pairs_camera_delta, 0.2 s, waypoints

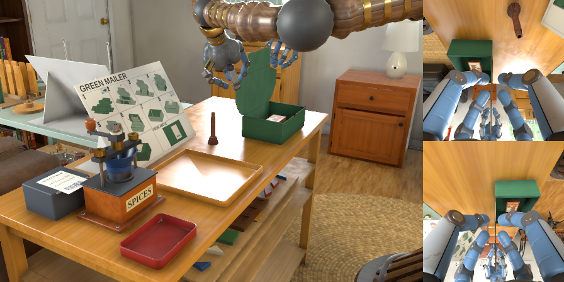R 274 -324 1660, -32 94 -15, 28 -6 -96, 29, tips 0 -24 179, 25 0 178, 0 24 179, -25 0 179. L 69 -200 1346, 28 58 77, -90 44 0, 30, tips 0 25 179, 24 0 179, 0 -24 179, -25 0 179. Base. Camera 537, 0 -93 -37

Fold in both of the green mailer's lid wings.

R: position x=+3 y=-1 z=-2 rotation rx=+0.1 ry=+0.1 rz=+0.1 grip=+1 thumb thumb_x=+0 thumb_y=+0 thumb_z=+0 index index_x=+0 index_y=+0 index_z=+0 middle middle_x=+0 middle_y=+0 middle_z=+0 ring ring_x=+0 ring_y=+0 ring_z=+0 | L: position x=+3 y=-1 z=-3 rotation rx=+0.1 ry=-0.2 rz=+0.1 grip=+1 thumb thumb_x=+0 thumb_y=+0 thumb_z=+0 index index_x=+0 index_y=+0 index_z=+0 middle middle_x=+0 middle_y=+0 middle_z=+0 ring ring_x=+0 ring_y=+0 ring_z=+0 | base forward=+0 left=+0 turn_left=+0.0
